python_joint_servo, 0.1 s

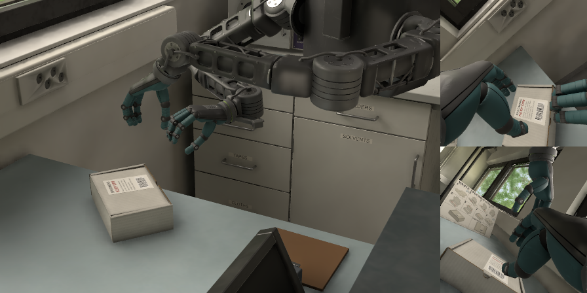R joints 37 53 -80 135 -38 -87 91, 471 -162 164, 71 -10 -70, 69 -9 72, 41, tips 14 19 124, 21 75 125, 4 75 125, -12 76 121. L joints 88 4 -85 74 82 -58 2, 551 -175 244, 5 4 -100, -38 92 2, 62, tips 15 -8 125, 21 -85 125, 4 -85 126, -12 -86 122. Torso joints 375. Base. Camera 1294 1048 859, -55 -71 -43, -79 62 -1
right.servo_j([0.646, 0.927, -1.397, 2.361, -0.667, -1.526, 1.591])
right.gripper.move(0.041)
right.move_thumb(0.014, 0.019, 0.124)
right.move_index(0.021, 0.075, 0.125)
right.move_middle(0.004, 0.075, 0.125)
right.move_ring(-0.012, 0.076, 0.121)
left.servo_j([1.532, 0.064, -1.484, 1.283, 1.431, -1.015, 0.037])
left.gripper.move(0.062)
left.move_thumb(0.015, -0.008, 0.125)
left.move_index(0.021, -0.085, 0.125)
left.move_middle(0.004, -0.085, 0.126)
left.move_ring(-0.012, -0.086, 0.122)
torso.move(0.375)
base.move(0.000, 0.000, 0.000)

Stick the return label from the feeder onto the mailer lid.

right.servo_j([0.638, 0.923, -1.409, 2.342, -0.685, -1.520, 1.609])
right.move_thumb(0.015, 0.019, 0.124)
right.move_ring(-0.012, 0.075, 0.121)
left.servo_j([1.519, 0.065, -1.491, 1.285, 1.420, -1.004, 0.039])
left.move_thumb(0.015, -0.008, 0.124)
left.move_index(0.021, -0.086, 0.125)
torso.move(0.392)
